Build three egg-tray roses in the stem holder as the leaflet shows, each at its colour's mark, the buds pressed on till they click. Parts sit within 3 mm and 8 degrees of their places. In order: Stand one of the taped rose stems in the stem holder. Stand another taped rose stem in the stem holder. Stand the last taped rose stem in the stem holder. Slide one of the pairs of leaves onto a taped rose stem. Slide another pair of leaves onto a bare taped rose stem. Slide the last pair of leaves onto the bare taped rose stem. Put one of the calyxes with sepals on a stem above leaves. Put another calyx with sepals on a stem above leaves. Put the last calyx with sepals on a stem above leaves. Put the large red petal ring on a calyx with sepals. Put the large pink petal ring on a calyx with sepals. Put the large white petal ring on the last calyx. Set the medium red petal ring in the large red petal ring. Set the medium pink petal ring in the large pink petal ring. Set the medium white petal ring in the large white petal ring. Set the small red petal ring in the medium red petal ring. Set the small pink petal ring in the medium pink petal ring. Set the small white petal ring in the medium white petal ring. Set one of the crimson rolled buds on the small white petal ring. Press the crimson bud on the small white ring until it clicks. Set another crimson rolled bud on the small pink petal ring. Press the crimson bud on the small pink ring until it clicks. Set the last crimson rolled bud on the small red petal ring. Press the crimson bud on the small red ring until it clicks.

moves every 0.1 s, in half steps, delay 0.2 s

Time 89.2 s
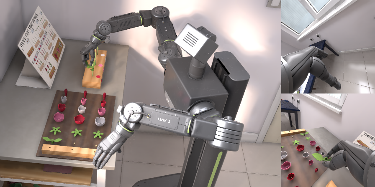C540 R462797649511594467406499467002t513529604i513550605m506537553r491536547l482535542e549748691 L496763470500600500580500560081t513510603i518411604m503410605r489410602l476412586e585710456

R512480639500540500500
R512488639502540500500
R512494639502540500500
R514498639502540500500
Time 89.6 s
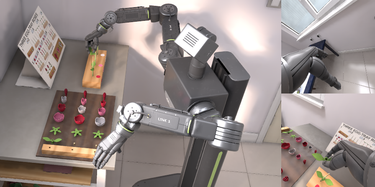C540 R464793672503594465401499489002t513529604i513550605m506537553r491536547l482535542e559743691 L496763470500600500580500560081t513510603i518411604m503410605r489410602l476412586e585710456

R513498635502538500500
R513500616502534500500
R509498593502528500500
R506500556
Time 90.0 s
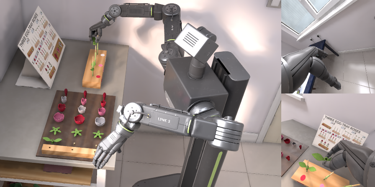C540 R466792694496594465401500512002t513529604i513550605m506537553r491536547l482535542e563743691 L496763470500600500580500560081t513510603i518411604m503410605r489410602l476412586e585710456

hold
R502498508
hold
hold
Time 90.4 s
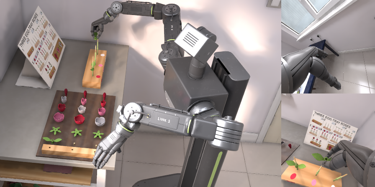C540 R467792704493594466402500521002t513529604i513550605m506537553r491536547l482535542e563743691 L496763471500600500580500560081t513510603i518411604m503410605r489410602l476412586e585710456

hold
hold
hold
R503498497
hold
R503498497
R503498497
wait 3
R503506497500508500500
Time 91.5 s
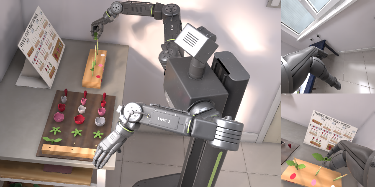C540 R467792704493594466402500521002t513529604i513550605m506537553r491536547l482535542e563743691 L496763470500600500580500560081t513510603i518411604m503410605r489410602l476412586e585710456

R505514497500514500500
R505520497500520500500
R507522496500522502500
R505522497500520502500
R505522497500514502500
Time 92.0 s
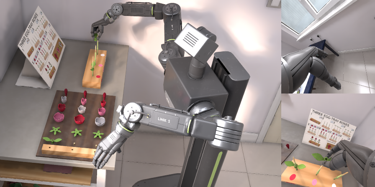C540 R467794704491594467404500527002t513529604i513550605m506537553r491536547l482535542e564742691 L496763470500600500580500560081t513510603i518411604m503410605r489410602l476412586e585710456

R503522497500508500500
R504524499
R504528499
R504528499
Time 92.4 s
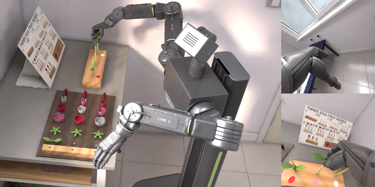C540 R467798703487594468407500536002t513529604i513550605m506537553r491536547l482535542e564739690 L496763470500600500580500560081t513510603i518411604m503410605r489410602l476412586e585710456

R502532500
R502536500
R502538500
R502538500
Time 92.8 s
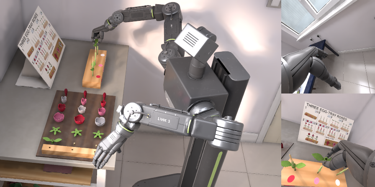C540 R467803703487594468407500537002t513529604i513550605m506537553r491536547l482535542e563741691 L496763470500600500580500560081t513510603i518411604m503410605r489410602l476412586e585710456

R502532500
R502524500
R504516499
R504508499
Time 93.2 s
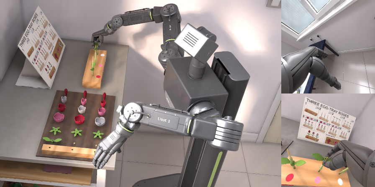C540 R467810703487594468407500536002t513529604i513550605m506537553r491536547l482535542e562743691 L496763470500600500580500560081t513510603i518411604m503410605r489410602l476412586e585710456

hold
hold
hold
hold
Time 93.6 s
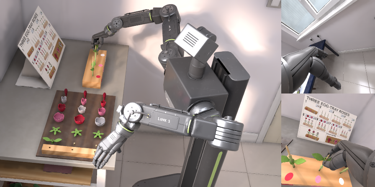C540 R467812703487594468407500536002t513529604i513550605m506537553r491536547l482535542e562744691 L496763470500600500580500560081t513510603i518411604m503410605r489410602l476412586e585710456

hold
R502500500
R500502502
R500504502
R500506502
R502506500
R502506500
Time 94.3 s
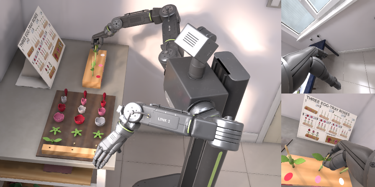C540 R467813704487594468407500536002t513529604i513550605m506537553r491536547l482535542e561744691 L496763470500600500580500560081t513510603i518411604m503410605r489410602l476412586e585710456

hold
hold
hold
R503498497
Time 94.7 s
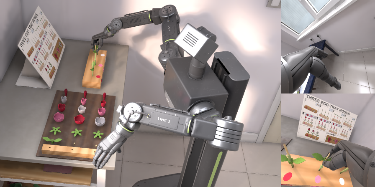C540 R467814704487594468407500536002t513529604i513550605m506537553r491536547l482535542e561745692 L496763470500600500580500560081t513510603i518411604m503410605r489410602l476412586e585710456

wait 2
R504506499
R502516500
R502526500
R502532500
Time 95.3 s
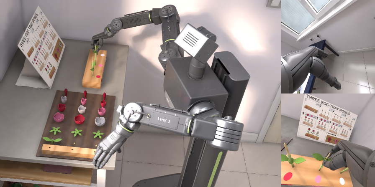C540 R467814704487594468407500536002t513529604i513550605m506537553r491536547l482535542e561745692 L496763470500600500580500560081t513510603i518411604m503410605r489410602l476412586e585710456

R502536500
R502538500
R502532500
R502526500
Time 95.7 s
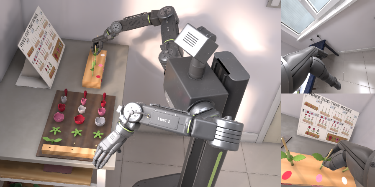C540 R467819704487594468407500536002t513529604i513550605m506537553r491536547l482535542e559747692 L496763470500600500580500560081t513510603i518411604m503410605r489410602l476412586e585710456

hold
R504506499
Ri502491497
hold
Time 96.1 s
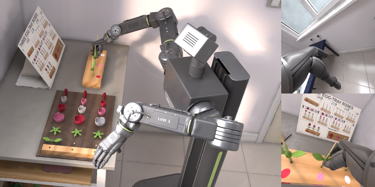C540 R467824704487594468407500536002t513529604i513550605m506537553r491536547l482535542e558750692 L496763471500600500580500560081t513510603i518411604m503410605r489410602l476412586e585710456

hold
hold
Rt500504499i500496499
Rt500501500i499500500
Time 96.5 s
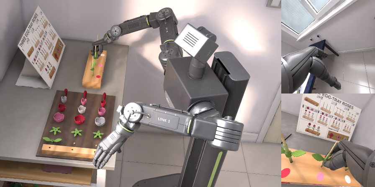C540 R467825704487594468407500536002t513529604i514550605m506537553r491536547l482535542e558750692 L496763470500600500580500560081t513510603i518411604m503410605r489410602l476412586e585710456

Rt500499500i500501500
Rt500498500i500501500
Rt500498500i500502500
Rt500497500i500503500
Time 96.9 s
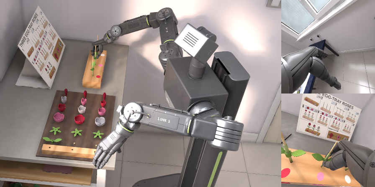C540 R467825704487594468407500536004t512528604i513551606m506537553r491536547l482535542e558750692 L496763470500600500580500560081t513510603i518411604m503410605r489410602l476412586e585710456

Rt501494500i500506500m500499504r500499503l500499503
Rm500499506l500499502
Rt500496500i499504500m499499507r500499506l501498505
Rm499500505r500499504l500500503
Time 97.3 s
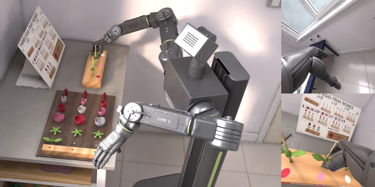C540 R467825704487594468407500536009t512524604i514555606m506537554r491536547l482535543e558750692 L496763470500600500580500560081t513510603i518411604m503410605r489410602l476412586e585710456

Rm500500504r500500503l500500503
Rm500500502r500500502
R502486500m500501501l500500501
R502468500
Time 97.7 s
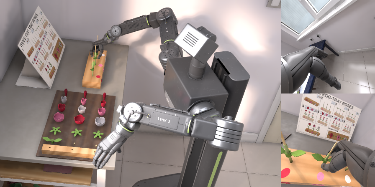C540 R467825704487594468407500536014t513520604i513559606m505536561r491535553l481534548e558750692 L496763470500600500580500560081t513510603i518411604m503410605r489410602l476412586e585710456

R502444500r500500501l501500501
R501426498
R503414497
R504408499r500499501l500499501
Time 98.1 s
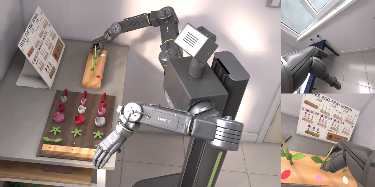C540 R467819704487594468407500537015t513520604i513559606m505537562r491534554l482534549e559748692 L496763471500600500580500560081t513510603i518411604m503410605r489410602l476412586e585710456

R501410498e516464492
R502416500
R501434498
R502458500
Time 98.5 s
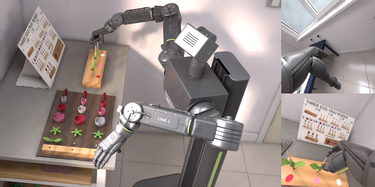C540 R467805704487594468407500537015t513520604i513559606m505537562r491534556l482533550e563742691 L496763470500600500580500560081t513510603i518411604m503410605r489410602l476412586e585710456

hold
hold
hold
hold
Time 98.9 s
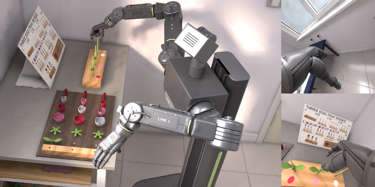C540 R467798704488594468407500536015t513520604i513559606m505537562r491534556l482533550e564739690 L496763470500600500580500560081t513510603i518411604m503410605r489410602l476412586e585710456

R497498470500494500500
R489498441500486500500
R480498404500476500500
R472498381500468500500
R469498368500464500500
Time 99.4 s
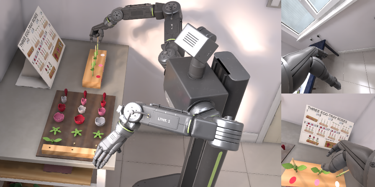C540 R466798700488594468406500534015t513520604i513559606m505537562r491534556l482533550e563739690 L496763471500600500580500560081t513510603i518411604m503410605r489410602l476412586e585710456

R467500362500464500500
R469502361498464500500
R469506361498462500500
R469512361499462502500
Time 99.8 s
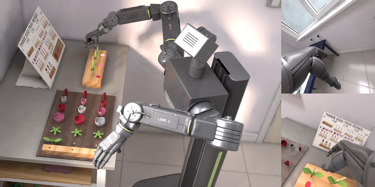C540 R461798680495594467401500516015t513520604i513559606m505537562r491534556l482533550e558739690 L496763470500600500580500560081t513510603i518411604m503410605r489410602l476412586e585710456

R468518364499462502500
R470526363498464500500
R468530366498464500500
R470534365498464500500
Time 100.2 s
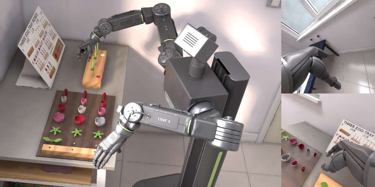C540 R455800658502594466400500495015t513520604i513559606m505537562r491534556l482533550e549744691 L496763470500600500580500560081t513510603i518411604m503410605r489410602l476412586e585710456

R468536366498464500500
R470538365500464502500
R470540365500464502500
R471538367500464502500
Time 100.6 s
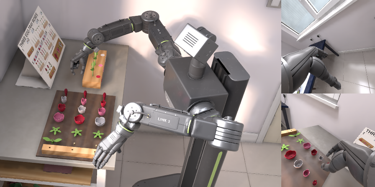C540 R450806636509594467403500474015t513520604i513559606m505537562r491534556l482533550e535756689 L496763470500600500580500560081t513510603i518411604m503410605r489410602l476412586e585710456

R471538367498464500500
R469538368498464500500
R470540365500464500500
R470538365500464502500e415558400
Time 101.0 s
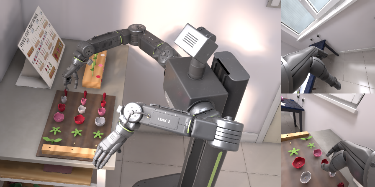C540 R444813614516594469411500454015t513520604i513559606m505537562r491534556l482533550e520772680 L496763470500600500580500560081t513510603i518411604m503410605r489410602l476412586e585710456

R470538365500464502500
R471538367500464502500
R471540367500464502500
R471538367499464502500
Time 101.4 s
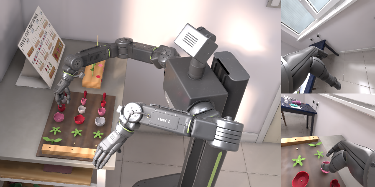C540 R438819592522594473422500437015t513520604i513559606m505537562r491534556l482533550e505782665 L496763470500600500580500560081t513510603i518411604m503410605r489410602l476412586e585710456

R472538371499464502500
R474532387499470502500
R479526410500476502500
R489516447500486502500
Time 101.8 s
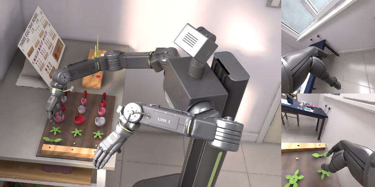C540 R433826570528594478438500422015t513520604i513559606m505537562r491534556l482533550e494788643 L496763470500600500580500560081t513510603i518411604m503410605r489410602l476412586e585710456

R496506476
hold
R500500502
hold
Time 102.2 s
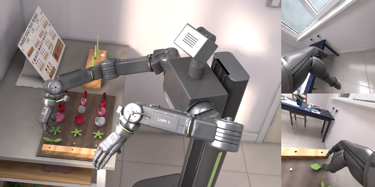C540 R430830559530594481447500415015t513520604i513559606m505537562r491534556l482533550e490788629 L496763470500600500580500560081t513510603i518411604m503410605r489410602l476412586e586710456

hold
hold
R502498501
hold
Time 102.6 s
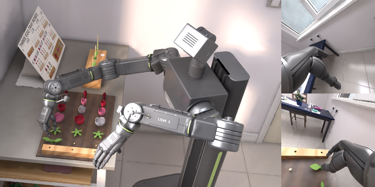C540 R430830559529594481446500416015t513520604i513559606m505537562r491534556l482533550e490788629 L496763470500600500580500560081t513510603i518411604m503410605r489410602l476412586e586710456

R503498505
hold
hold
hold
hold
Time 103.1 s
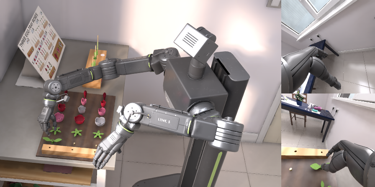C540 R430830559529594481446500416015t513520604i513559606m505537562r491534556l482533550e490788629 L496763470500600500580500560081t513510603i518411604m503410605r489410602l476412586e586710456

R502516501
R502532501
R502548501500502500500
R500552502
R500550502
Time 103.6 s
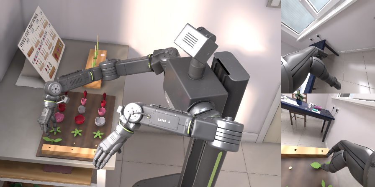C540 R430833559529594481446500416015t513520604i513559606m505537562r491534556l482533550e490789629 L496763470500600500580500560081t513510603i518411604m503410605r489410602l476412586e586710456

R502546500
R502538500
R502530501
R502520501
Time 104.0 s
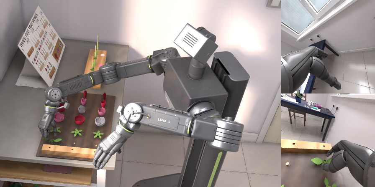C540 R430841559529594481446500416015t513520604i513559606m505537562r491534556l482533550e491793626 L496763470500600500580500560081t513510603i518411604m503410605r489410602l476412586e585710456

hold
hold
hold
hold
